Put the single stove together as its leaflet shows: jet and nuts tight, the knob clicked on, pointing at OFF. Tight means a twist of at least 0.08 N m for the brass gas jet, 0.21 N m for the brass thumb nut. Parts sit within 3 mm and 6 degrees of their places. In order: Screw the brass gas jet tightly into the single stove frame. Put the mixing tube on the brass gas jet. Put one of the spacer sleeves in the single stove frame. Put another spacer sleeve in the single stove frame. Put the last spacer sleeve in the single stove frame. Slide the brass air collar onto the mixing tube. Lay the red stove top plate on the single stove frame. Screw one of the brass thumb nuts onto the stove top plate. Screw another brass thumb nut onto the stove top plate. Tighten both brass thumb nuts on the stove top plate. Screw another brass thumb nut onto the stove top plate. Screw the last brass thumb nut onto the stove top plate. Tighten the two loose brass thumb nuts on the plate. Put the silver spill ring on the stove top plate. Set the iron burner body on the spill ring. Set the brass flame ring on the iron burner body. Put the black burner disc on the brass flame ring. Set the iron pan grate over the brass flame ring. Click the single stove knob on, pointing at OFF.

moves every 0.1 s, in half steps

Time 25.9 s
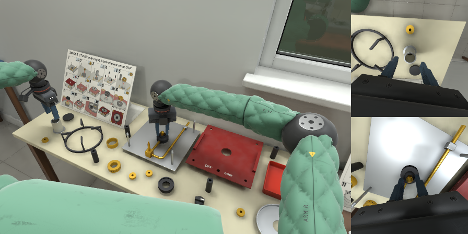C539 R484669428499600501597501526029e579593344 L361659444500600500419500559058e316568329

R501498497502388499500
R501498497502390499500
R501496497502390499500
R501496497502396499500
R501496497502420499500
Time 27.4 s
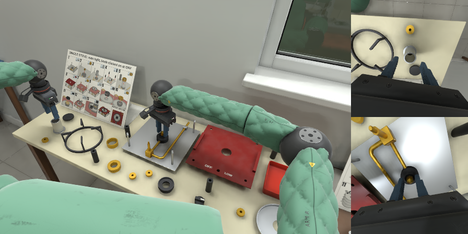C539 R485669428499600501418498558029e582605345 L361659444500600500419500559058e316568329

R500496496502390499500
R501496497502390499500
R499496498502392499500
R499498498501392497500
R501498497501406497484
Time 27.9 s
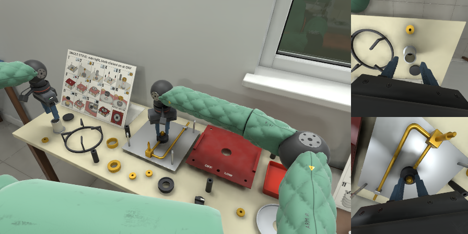C539 R485669428499600501408499460029e582608345 L361659444500600500419500559058e316568329

R501496497500482500500
R501496497501562502500
R498496496500602500500
R500496496498610501500e486488504
R500496496498614501500
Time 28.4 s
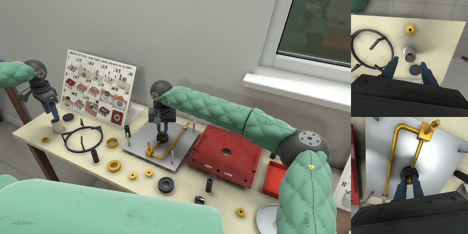C539 R485669428499600501400499505016e582606345 L361659444500600500419500559058e316568329

R501496497498612501500
R501496497498612501500
R501496497498608501500
R503496496498580501500
R503496496500554500500
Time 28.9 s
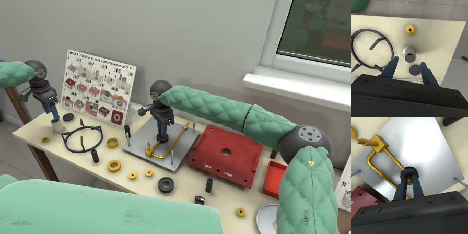C539 R484669428499600501441499581016e581603345 L361659444500600500419500559058e316568329

R503496496500540500500
R502496495500536500500
R502496495500536500500
R502496495498542501500
R502496495498568501500
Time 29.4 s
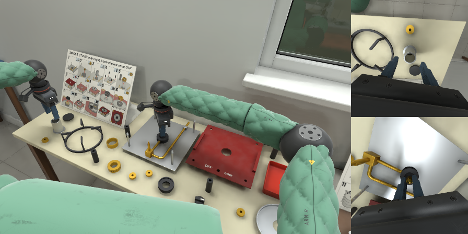C539 R484669428499600501475498597016e581601345 L361659444500600500419500559058e316568329

R504496494498594501500
R504496494498608501500
R504496494498612501500
R504496494496612500500e480482505
R503496492496608500500
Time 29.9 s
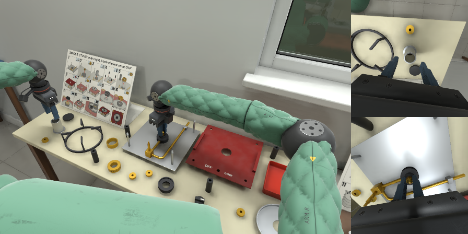C539 R484669428498600502568500573016e580597344 L361659444500600500419500559058e316568329

R503496492497582499500
R503496492497554499500
R501496493497540499500
R501496493497536499500
R501496493498536501500
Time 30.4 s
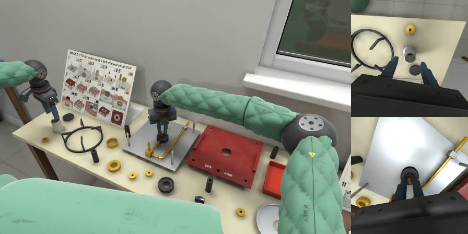C539 R484669428498600502595501530016e579593344 L361659444500600500419500559058e316568329

R501496493498542501500
R501496493497566499500
R500496491496586500500
R500496491496562502500
R500496491498524501500
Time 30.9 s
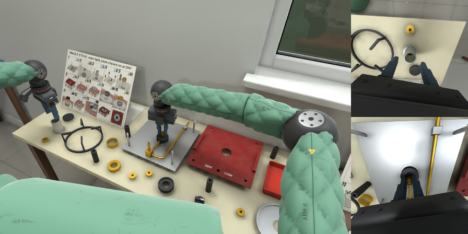C539 R485669428498600502596502471016e578589343 L361659444500600500419500559058e316568329

hold
hold
R500496491497544499500
R500496491496590500500
R498496492496612502500
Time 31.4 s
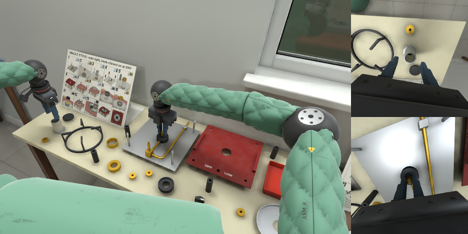C539 R485669428499600501581502441016e577587343 L361659444500600500419500559058e316568329

R499496494496614502500e470472503
R499496494496612502500
R499496494498610501500
R499496494498612501500
R501496497500472500500
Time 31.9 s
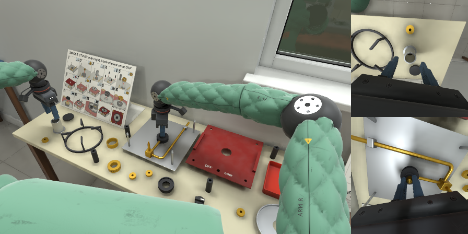C539 R485669428498600502501502400016e573576341 L361659444500600500419500559058e316568329

hold
hold
hold
hold
R498496496500518500500
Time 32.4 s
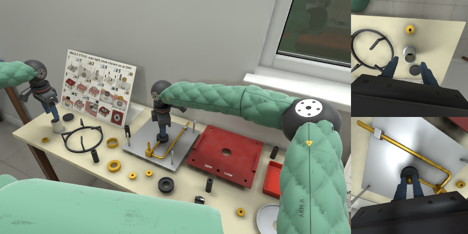C539 R485669428498600501522502403016e574580342 L361658444500600500419500559058e316568329

R497496495500536500500
R497496495500542500500
R498496496499542503500
R498496496499540503500
R500496496500534500500
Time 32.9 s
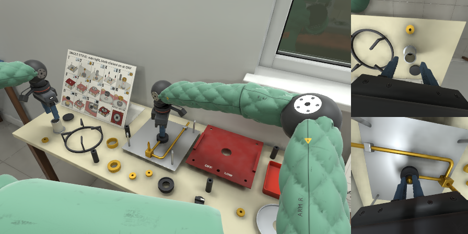C539 R485669428498600502487501401016e573576341 L361659444500600500419500559058e316568330

R498496496500520500500
hold
hold
R498496496500514500500
R498496496498528501500
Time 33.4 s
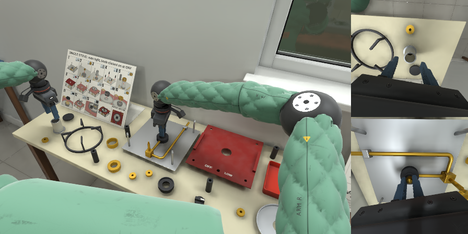C539 R485669428499600502474501404016e571575341 L361658444500600500419500559058e316568329

R498496496498522501500
hold
hold
R501496497500500500500
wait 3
R501496497500500500513
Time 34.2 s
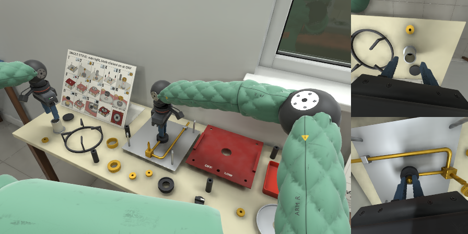C539 R485669428499600501464501407016e571574341 L361659444500600500419500559058e316568329

hold
hold
hold
R499498498500496500500
R498498496503464501500
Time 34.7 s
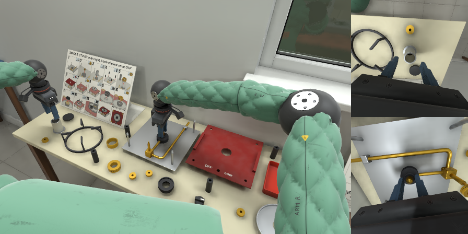C539 R485669428498600501468501405029e571574341 L361659444500600500419500559058e316568330

R498496496502426499500
R500496496502406499500
R500498496502402499500
R501498497502398499500
R501496497504402498500
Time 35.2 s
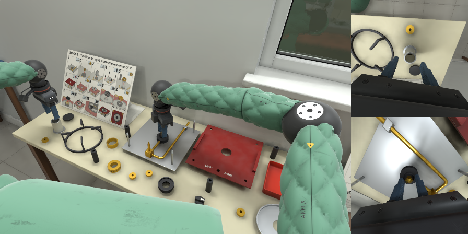C539 R485669428498600501544502410029e576582342 L361659444500600500419500559058e316568330

R501498497502432499500
R501496497502474499500
R499496498
R499496498500500500484
hold
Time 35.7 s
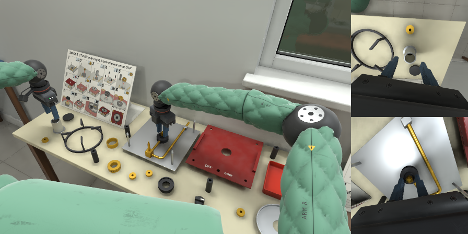C539 R485669428498600501569502428029e577585343 L361659444500600500419500559058e316568329

R501498497
hold
hold
R501498497500512500500
R501498497500528500500
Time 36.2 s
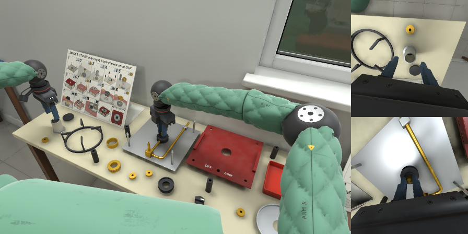C539 R484669428498600502565503424016e577585343 L361658444500600500419500559058e316568330

R501498497500524500500
hold
hold
R501498497500516500500
R501498497500530500500
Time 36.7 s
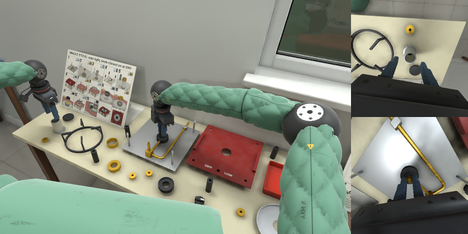C539 R484669428498600502555502417016e576583343 L361659444500600500419500559058e316568330

R501498497500522500500
R502498495500508500500
hold
hold
R500498496498516501505
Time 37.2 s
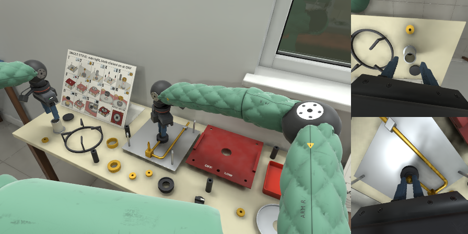C539 R484669428498600502545503411016e576582342 L361659444500600500419500559058e316568330

R501498497498528501500
R500498496500522500500
hold
hold
hold
hold
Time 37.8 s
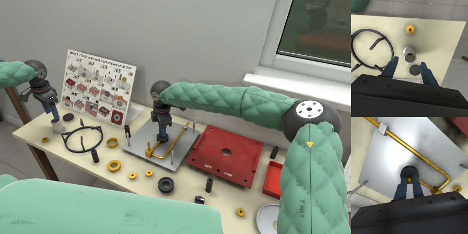C539 R484669428498600502533502406016e575581342 L361659444500600500419500559058e316568330

R502498495498514501500
R502498495498528501500
R502498495500522500500
hold
hold
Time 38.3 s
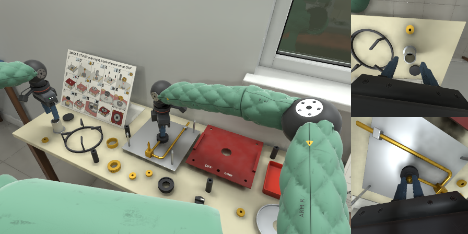C539 R484669428498600502520503402016e575580342 L361659444500600500419500559058e316568329

R502498495498516501500
R502498495498528501500
R502498495499522498500
hold
hold
